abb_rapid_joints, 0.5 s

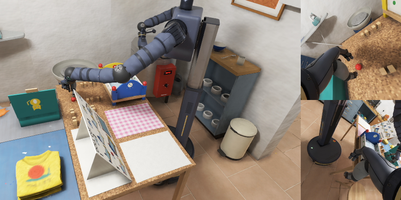R joints 58 74 -84 115 110 -65 -88, 329 -260 153, 0 0 -100, -44 90 0, 48, tips 15 15 124, 23 78 125, 7 78 125, -10 40 66, -21 39 60. L joints 47 42 -55 57 90 -48 -47, 629 326 68, 0 0 -100, -74 68 0, 48, tips 15 -16 124, 23 -78 126, 6 -78 125, -10 -40 66, -22 -39 60. Torso joints 792. Base. Camera -40 1297 859, 14 -80 -58, -96 -24 11
T_ROB_R: MoveAbsJ [57.6,73.5,-83.9,114.8,109.9,-64.7,-87.5], vmax, fine, tool0;
T_ROB_R: g_MoveTo 48.3;
T_ROB_R: Set_thumb [15.4,15.1,124.3];
T_ROB_R: Set_index [23.4,78.4,125.5];
T_ROB_R: Set_middle [6.5,78.4,125.0];
T_ROB_R: Set_ring [-9.6,39.9,65.9];
T_ROB_R: Set_little [-21.0,39.4,59.9];
T_ROB_L: MoveAbsJ [47.0,42.2,-55.1,57.0,89.7,-47.6,-47.5], vmax, fine, tool0;
T_ROB_L: g_MoveTo 47.5;
T_ROB_L: Set_thumb [14.6,-15.6,124.4];
T_ROB_L: Set_index [23.5,-77.9,125.6];
T_ROB_L: Set_middle [6.2,-78.4,125.3];
T_ROB_L: Set_ring [-10.1,-39.8,66.1];
T_ROB_L: Set_little [-21.6,-39.2,59.8];
Set_torso [792.1];
Set_base [0.0,0.0,0.0];

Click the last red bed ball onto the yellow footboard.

T_ROB_R: g_MoveTo 48.6;
T_ROB_R: Set_thumb [15.4,15.6,124.3];
T_ROB_R: Set_index [23.4,78.2,125.5];
T_ROB_R: Set_middle [6.3,79.1,125.9];
T_ROB_R: Set_ring [-9.7,40.6,65.1];
T_ROB_R: Set_little [-20.7,39.4,59.9];
T_ROB_L: MoveAbsJ [45.6,37.5,-53.6,48.7,91.5,-46.1,-55.0], vmax, fine, tool0;
T_ROB_L: g_MoveTo 28.4;
T_ROB_L: Set_thumb [15.2,-27.8,124.0];
T_ROB_L: Set_index [23.5,-67.1,125.7];
T_ROB_L: Set_middle [6.2,-68.5,125.3];
T_ROB_L: Set_ring [-10.3,-40.1,65.5];
T_ROB_L: Set_little [-21.0,-39.3,59.1];
